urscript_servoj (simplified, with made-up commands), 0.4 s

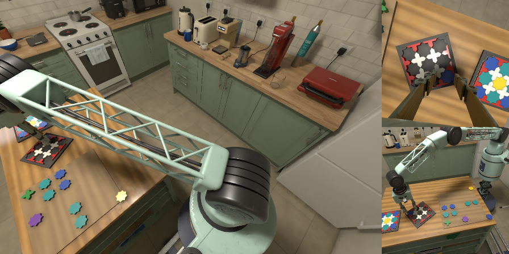R joints -27 74 41 0 65 -75, 994 489 62, 0 0 -100, 98 20 0, 60. Torso joints 262. Base. Camera 34 161 821, 43 -40 -81, -68 -73 0
servoj([-0.4696, 1.2996, 0.7116, -0.0006, 1.1351, -1.3011])
rq_move(168)
set_torso([0.262])
set_base([0.000, 0.000, 0.0000])

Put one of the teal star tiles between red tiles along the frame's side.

servoj([-0.5270, 1.1532, 1.0358, -0.0032, 0.9598, -1.2870])
set_base([0.000, 0.000, 0.0001])
